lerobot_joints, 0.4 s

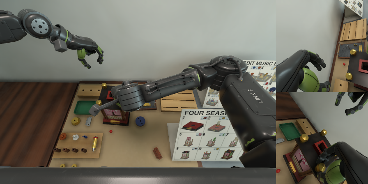R joints 78 11 -95 121 39 -86 86, 355 82 214, -1 1 -100, 90 43 0, 16, tips 9 29 123, 24 58 125, 7 62 125, -10 41 57, -22 41 52. L joints 121 55 -124 104 112 -41 -11, 500 197 322, 1 -2 -100, -64 77 -2, 37, tips 15 -21 124, 24 -73 126, 6 -72 125, -10 -41 66, -21 -39 60. Torso joints 473. Base. Head 0 55. Camera 96 3 681, 57 0 -82, 0 -100 0
{"right_j1.pos": 78.2, "right_j2.pos": 11.3, "right_j3.pos": -94.9, "right_j4.pos": 121.1, "right_j5.pos": 39.4, "right_j6.pos": -86.2, "right_j7.pos": 86.3, "right_grip.pos": 16, "right_thumb_x.pos": 8.7, "right_thumb_y.pos": 29.0, "right_thumb_z.pos": 123.4, "right_index_x.pos": 24.0, "right_index_y.pos": 57.6, "right_index_z.pos": 125.0, "right_middle_x.pos": 6.8, "right_middle_y.pos": 61.7, "right_middle_z.pos": 125.1, "right_ring_x.pos": -9.7, "right_ring_y.pos": 41.5, "right_ring_z.pos": 56.7, "right_little_x.pos": -21.6, "right_little_y.pos": 41.1, "right_little_z.pos": 51.6, "left_j1.pos": 120.8, "left_j2.pos": 54.7, "left_j3.pos": -124.0, "left_j4.pos": 104.3, "left_j5.pos": 111.8, "left_j6.pos": -40.6, "left_j7.pos": -10.9, "left_grip.pos": 38, "left_thumb_x.pos": 15.3, "left_thumb_y.pos": -21.1, "left_thumb_z.pos": 124.2, "left_index_x.pos": 24.1, "left_index_y.pos": -72.9, "left_index_z.pos": 125.8, "left_middle_x.pos": 6.2, "left_middle_y.pos": -72.5, "left_middle_z.pos": 125.3, "left_ring_x.pos": -9.8, "left_ring_y.pos": -40.5, "left_ring_z.pos": 65.6, "left_little_x.pos": -21.5, "left_little_y.pos": -38.7, "left_little_z.pos": 59.9, "t1.pos": 473.2, "forward.pos": 0.0, "left.pos": 0.0, "turn_left.pos": 0.0, "pan.pos": 0.1, "tilt.pos": 55.0}

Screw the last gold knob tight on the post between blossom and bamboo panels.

{"right_j1.pos": 78.5, "right_j2.pos": 10.9, "right_j3.pos": -95.0, "right_j4.pos": 121.0, "right_j5.pos": 39.4, "right_j6.pos": -86.9, "right_j7.pos": 86.3, "right_grip.pos": 14, "right_thumb_x.pos": 9.1, "right_thumb_y.pos": 28.0, "right_thumb_z.pos": 123.5, "right_index_x.pos": 24.3, "right_index_y.pos": 58.6, "right_index_z.pos": 125.1, "right_middle_x.pos": 6.8, "right_middle_y.pos": 62.9, "right_middle_z.pos": 125.2, "right_ring_x.pos": -9.9, "right_ring_y.pos": 41.1, "right_ring_z.pos": 57.0, "right_little_x.pos": -22.0, "right_little_y.pos": 41.0, "right_little_z.pos": 51.8, "left_j1.pos": 120.8, "left_j2.pos": 54.7, "left_j3.pos": -124.0, "left_j4.pos": 104.3, "left_j5.pos": 111.8, "left_j6.pos": -40.6, "left_j7.pos": -10.9, "left_grip.pos": 38, "left_thumb_x.pos": 15.2, "left_thumb_y.pos": -20.7, "left_thumb_z.pos": 124.2, "left_index_x.pos": 24.2, "left_index_y.pos": -73.0, "left_index_z.pos": 125.8, "left_middle_x.pos": 6.0, "left_middle_y.pos": -72.5, "left_middle_z.pos": 125.3, "left_ring_x.pos": -9.8, "left_ring_y.pos": -40.5, "left_ring_z.pos": 65.2, "left_little_x.pos": -21.2, "left_little_y.pos": -38.6, "left_little_z.pos": 60.0, "t1.pos": 473.2, "forward.pos": 0.1, "left.pos": 0.0, "turn_left.pos": 0.0, "pan.pos": -0.1, "tilt.pos": 54.9}
